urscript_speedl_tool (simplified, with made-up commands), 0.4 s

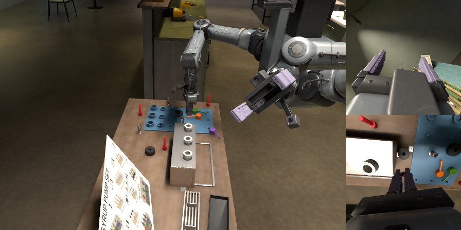R 109 800 1316, 0 100 0, -20 0 98, 12. L 168 257 476, -52 -22 -82, -59 79 16, 94. Base. Camera 1748, 2 53 85, 100 -3 0

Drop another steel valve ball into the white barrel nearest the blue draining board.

right: speedl(in_tool([0.048, -0.187, -0.022, 0.00, 0.00, 0.00]), a=5)
right: rq_move(230)
left: speedl(in_tool([0.000, 0.000, 0.000, 0.00, 0.00, 0.00]), a=5)
left: rq_move(0)
set_base([0.000, 0.000, 0.000])
